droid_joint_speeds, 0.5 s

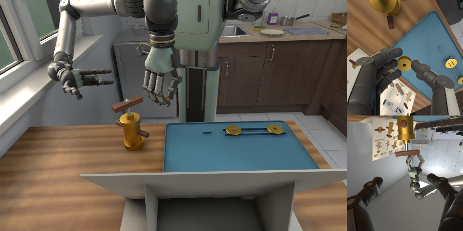R joints 78 85 -118 108 23 50 -20, 480 -253 170, 34 94 0, -94 34 0, 80, tips 0 -50 145, 23 102 129, 0 48 147, -23 102 129. L joints 123 17 -116 95 -71 31 141, 537 71 209, -1 -1 -100, -90 43 0, 22, tips 0 20 145, 23 -14 145, 0 -21 147, -23 -13 145. Torso joints 740. Base. Camera 1038 292 505, -78 -31 -55, -35 94 -3

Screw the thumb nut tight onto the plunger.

[0.00, 0.00, 0.00, 0.00, -0.01, 0.00, 0.00, 0.37, 0.000, 0.000, 0.000, 0.000, 0.000, 0.000, 0.000, 0.000, 0.000, 0.000, 0.000, 0.000, 0.04, -0.58, 0.09, -0.54, -0.09, 0.26, 0.74, 0.94, 0.000, 0.004, 0.000, 0.000, -0.002, 0.000, 0.000, 0.000, 0.000, 0.000, -0.002, -0.001, -0.001, 0.000, 0.000, 0.000]
